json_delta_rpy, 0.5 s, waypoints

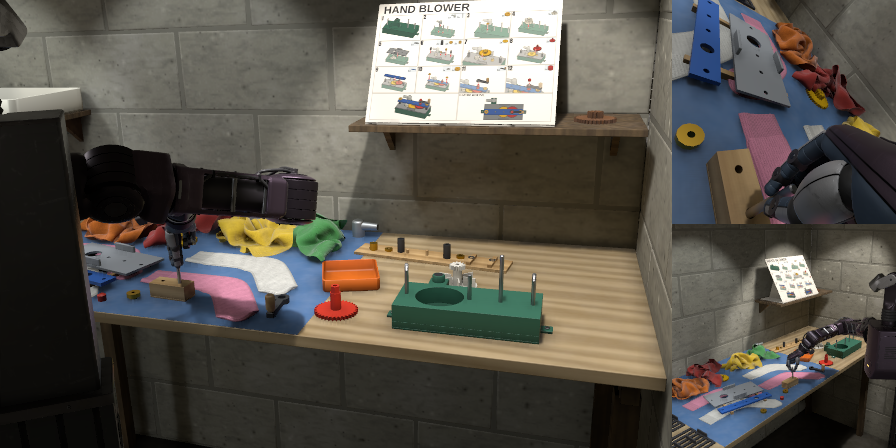R 437 -268 83, 1 0 -100, 100 -1 1, 0, tips 13 34 105, 20 46 105, 5 47 105, -8 34 52, -18 33 47. Base. Camera -992 -181 579, 91 -28 -29, -31 -95 -4

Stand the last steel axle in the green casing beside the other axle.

{"arm": {"position": {"x": -0.2, "y": -0.1, "z": 29.8}, "thumb": {"thumb_x": -0.1, "thumb_y": 5.3, "thumb_z": -2.2}, "index": {"index_x": -0.3, "index_y": -2.7, "index_z": -0.9}, "middle": {"middle_x": 0.4, "middle_y": -2.5, "middle_z": -0.9}, "ring": {"ring_x": 0.0, "ring_y": 0.5, "ring_z": -0.5}, "little": {"little_x": 0.3, "little_y": -0.3, "little_z": 0.4}}, "base": {"forward": 0.1, "left": 0.1, "turn_left": 0.0}}
